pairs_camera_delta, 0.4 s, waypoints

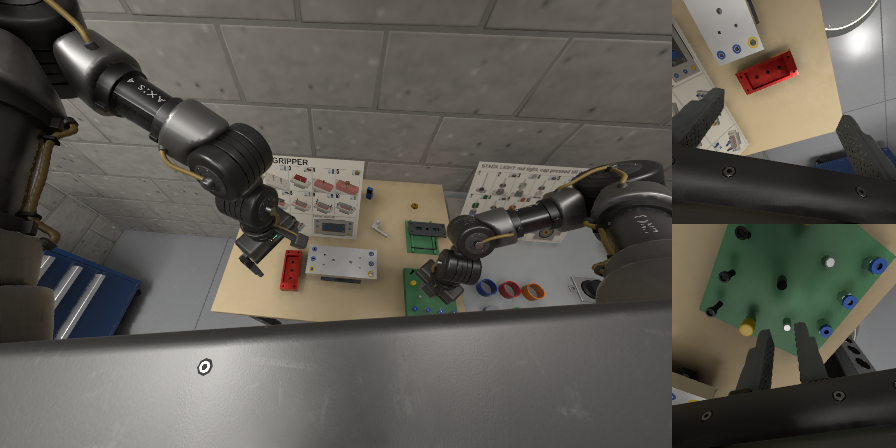R 278 204 699, 0 51 86, 62 68 -40, 22. L -141 69 550, 0 51 86, -61 68 -40, 110. Base. Camera 794, 0 -51 -86

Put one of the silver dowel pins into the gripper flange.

R: position x=-3 y=+9 z=+6 rotation rx=+0.4 ry=-1.5 rz=-2.1 | L: position x=-90 y=+22 z=+62 rotation rx=+0.3 ry=-16.8 rz=-27.7 | base forward=+0 left=+0 turn_left=+0.0
